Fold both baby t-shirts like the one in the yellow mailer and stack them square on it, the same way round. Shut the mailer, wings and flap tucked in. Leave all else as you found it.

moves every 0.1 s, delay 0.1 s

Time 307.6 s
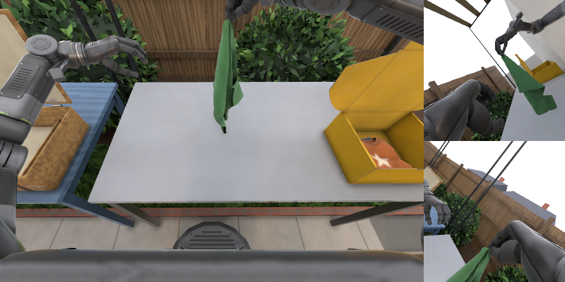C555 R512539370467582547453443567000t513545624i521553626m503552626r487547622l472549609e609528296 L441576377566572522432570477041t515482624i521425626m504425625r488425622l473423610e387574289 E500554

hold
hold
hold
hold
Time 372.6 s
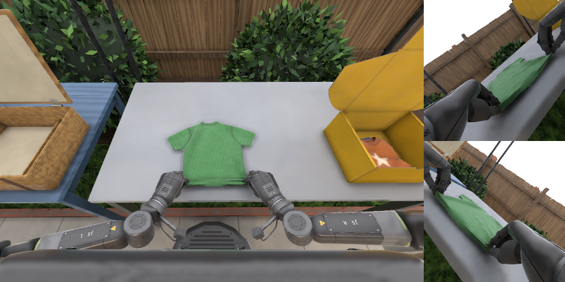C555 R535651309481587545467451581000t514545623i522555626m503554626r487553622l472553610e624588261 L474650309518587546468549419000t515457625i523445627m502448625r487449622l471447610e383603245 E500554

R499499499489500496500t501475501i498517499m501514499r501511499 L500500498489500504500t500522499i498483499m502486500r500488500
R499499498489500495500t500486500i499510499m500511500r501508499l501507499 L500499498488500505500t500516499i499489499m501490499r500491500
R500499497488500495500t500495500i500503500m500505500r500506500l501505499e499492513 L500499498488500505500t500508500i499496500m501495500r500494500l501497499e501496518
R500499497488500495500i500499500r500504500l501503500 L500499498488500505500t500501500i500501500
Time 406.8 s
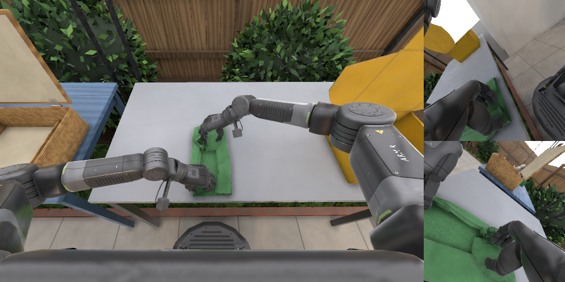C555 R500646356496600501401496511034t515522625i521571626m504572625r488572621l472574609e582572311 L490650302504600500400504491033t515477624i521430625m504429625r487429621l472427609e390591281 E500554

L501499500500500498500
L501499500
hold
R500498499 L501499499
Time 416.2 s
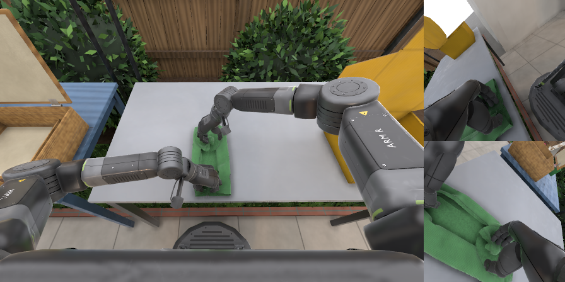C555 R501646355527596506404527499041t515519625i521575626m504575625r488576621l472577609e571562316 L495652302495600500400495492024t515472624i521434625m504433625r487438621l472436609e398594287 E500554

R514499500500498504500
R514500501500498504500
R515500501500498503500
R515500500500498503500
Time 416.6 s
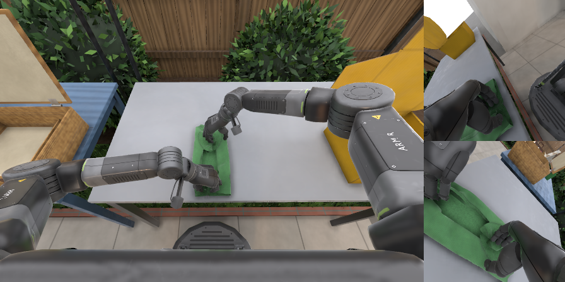C555 R508646356522597506402522497041t515519625i521575626m504575625r488576621l472577609e578563314 L495652302495600500400495492024t515472624i521434625m504433625r487438621l472436609e398594287 E500554

R516500500500498503500
R515500500500499503500e512501496
R513498501499499503500
R512494501
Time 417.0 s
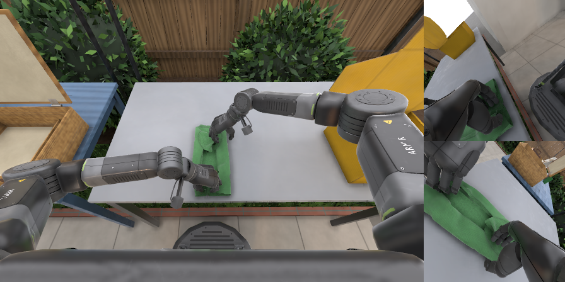C555 R513647356518598507402518494041t515519625i521575626m504575625r488576621l472577609e584565312 L495652302495600500400495492024t515472624i521434625m504433625r487438621l472436609e398594287 E500554

R512492501500500502500
R513489501500501503500
R515489501500503502500
R516488502500504502500
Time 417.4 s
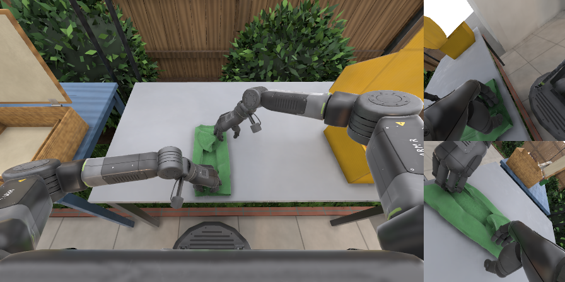C555 R519644357513599506401514494041t515519625i521575626m504575625r488576621l472577609e589564310 L495652302495600500400495492024t515472624i521434625m504433625r487438621l472436609e398594287 E500554

R517487502500505502500
R518486502500506502500
R519485502500506502500
R520483502500506502500e517489492
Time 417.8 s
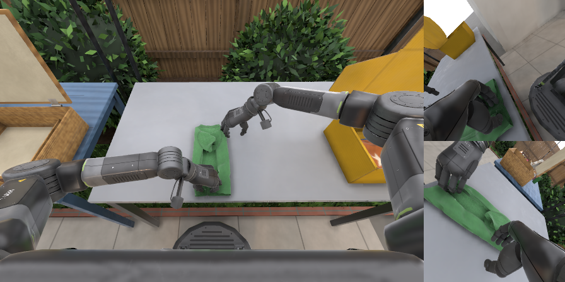C555 R525640358511599505401511500041t515519625i521575626m504575625r488576621l472577609e596562307 L495652302495600500400495492024t515472624i521434625m504433625r487438621l472436609e398594287 E500554

R519483502500506502500
R513489501
R505496500
hold
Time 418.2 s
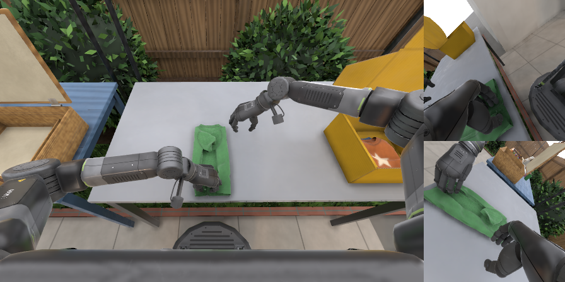C555 R533633359509599505401508509041t515519625i521575626m504575625r488576621l472577609e602558304 L495652302495600500401495492024t515472624i521435625m504433625r487438621l472436609e398594287 E500554

hold
hold
hold
R501499487499504501500t500501500i500499500m500499500r500499500l500499500 L499497499500498499500t500501501i500498501m500499501r500499501l500499500
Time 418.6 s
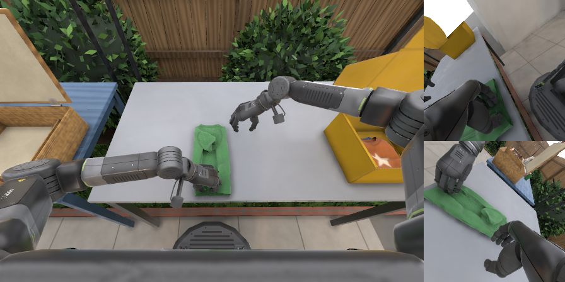C555 R533633359509599505401508509041t515519625i521575626m504575625r488576621l472577609e602558304 L495652302495600500400495492024t515472624i521434625m504433625r487438621l472436609e398594287 E500554

R502499475498509502500 L498493499500496499500t500504501i500496501m500497501r500495501l500494500
R502499469498511503500 L498491499500495499500t500507500i500493500m500494500r500490500l500489500
R501499469498511503500 L499491499501495499500t500507500i500493500r500491500l500489500
R501500469497511503500e516493486 L498491499501494499500r500492500
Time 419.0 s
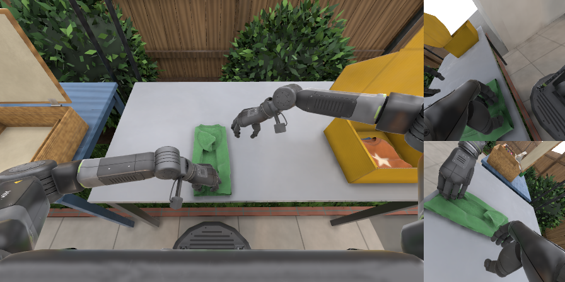C555 R534633349506600501402506520040t515519625i521575626m504574625r488575621l472576609e608557299 L495650302496600499401496486033t515477624i521429626m504429625r487431622l472429609e397594286 E500554

R500500469497511503500e516490486 L498491499500494499500i500498500r500496500
R499500469497512504500 L498491499500494498500
R499502468497513504500 L497492499500493498500
R498501469497514504500 L497492499501493498500
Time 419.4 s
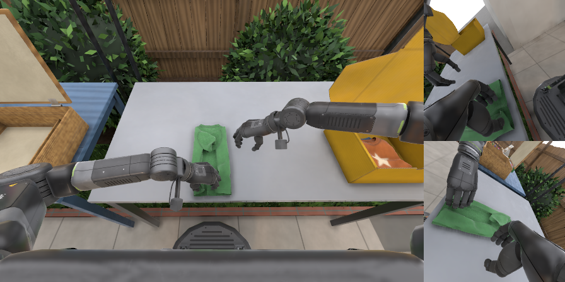C555 R533634336501600497407502537040t515519625i521575626m504574625r488575621l472576609e615554293 L494646302498600499403498477039t515480624i521426626m504427625r487425622l472424609e395594284 E500554

R497501469496514504500 L497495498501493499500
R495503470496514503500 L497497498500490498500
R493503472498513503500 L496497499499487497500
R491504474499513503500 L495498499498485497500
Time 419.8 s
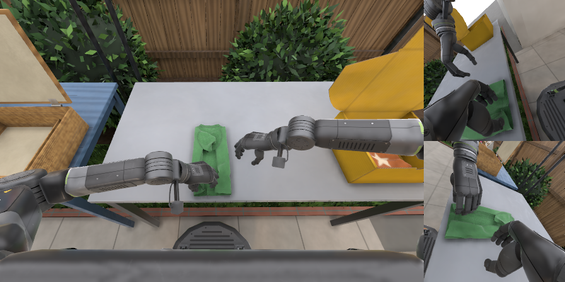C555 R532635324495600493416500554040t515519625i521575626m504574625r488575621l472576609e620556287 L493644302501600500407501465039t515480624i521426626m504427625r487425622l472424609e393595281 E500554

R488505475499513503500 L495498499498483497500
R486506477499513502500 L496499498498483497500
R484506478499513502500 L495499499498483497500e497506486
R483507480500513503500 L496499499498484496500
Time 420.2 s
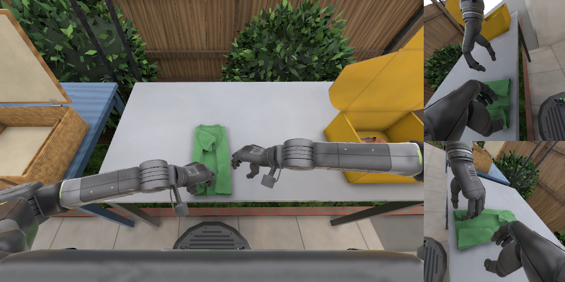C555 R527637313490599493428498569040t515519625i521575626m504574625r488575621l472576609e622565282 L491644302506600497418503443039t515480624i521426626m504427625r487425622l472424609e391599274 E500554

R483507482500513503500 L496499499498484497500
R485508485499512503500 L496500498498484497500
R487507487499511502500 L497499499498485497500
R489507489500510502500 L498500499498486497500
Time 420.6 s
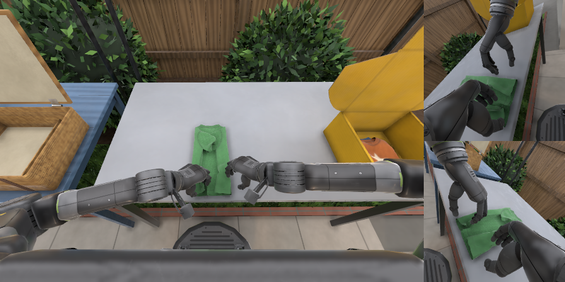C555 R521640307485599494440496580040t515519625i521575626m504574625r488575621l472576609e619576281 L490644301511599496432505427039t515480624i521426626m504426625r487425622l472424609e391602268 E500554

R491507491500509502500e491518500 L499500500499488497500
R492507493501507502500 L500501499500490497500
R493506494501505501500 L499503499500491498500
R494506495501504501500 L499504499500492498500
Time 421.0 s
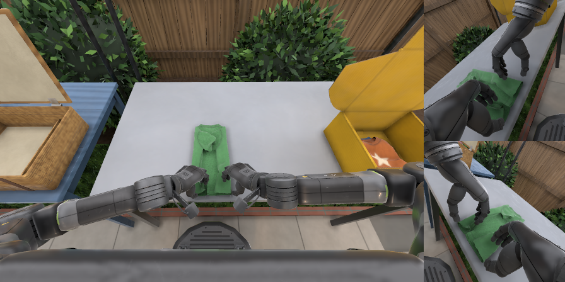C555 R516643303481598497452493588040t515519625i521575626m504574625r488575621l472576609e616584281 L490644301517599497448507415039t515480624i521426626m504426625r487425622l472424609e392606263 E500554

R495506496501504501500 L499505500500493498500
R495506496501504501500 L500505500500493498500
R496506497501504501500 L500505500500493498500
R498504499
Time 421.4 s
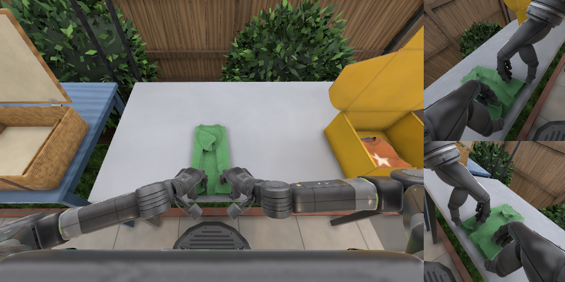C555 R514646301480598500458492590040t515519625i521575626m504574625r488575621l472576609e613589279 L490646301520598499457508410039t515480624i521426626m504426625r487425622l472424609e393609259 E500554

hold
L500500500
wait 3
R500500501 L500500501
L499500502
hold
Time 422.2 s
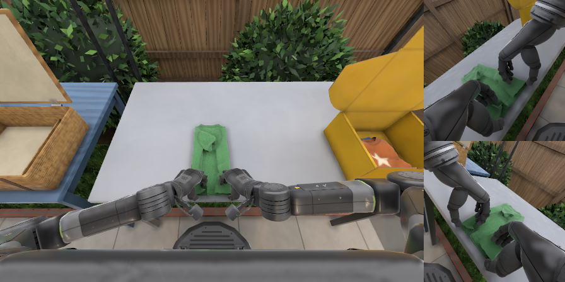C555 R514647301479598500459491591040t515519625i521575626m504574625r488575621l472576609e613591279 L490647301521598500459508409039t515480624i521426626m504426625r487425622l472424609e393610257 E500554

hold
hold
R499503501 L500503500
R499506502 L500506501
R499508502 L500508501
